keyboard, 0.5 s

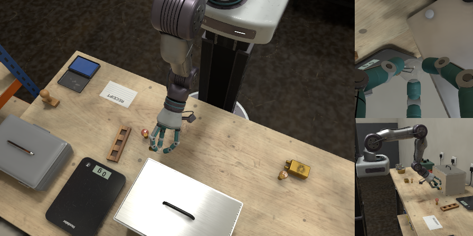R -75 765 299, -32 68 -65, 17 -64 -75, 22, tips 0 -18 123, 14 8 122, -15 9 123. Camera 875, -3 89 46, 100 3 0

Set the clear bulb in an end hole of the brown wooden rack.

> a56 w6 k19 e28 l19 x15
